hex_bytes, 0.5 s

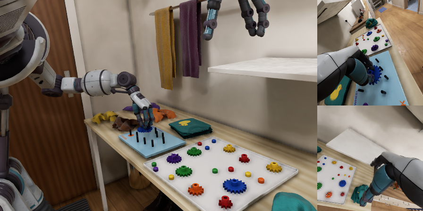R 183 -6 609, 0 100 0, 92 0 38, 119, tips 21 -14 152, 30 130 154, 6 130 155. L -108 408 1145, 2 100 -1, -74 2 67, 12, tips 22 -41 153, 33 -74 154, 9 -73 154. Camera 518, -2 26 96, 100 8 0

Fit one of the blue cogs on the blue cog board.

800800800800800800000800800800800800800800800800831A9E825809806835FFF7F37F17FF800800800800800800
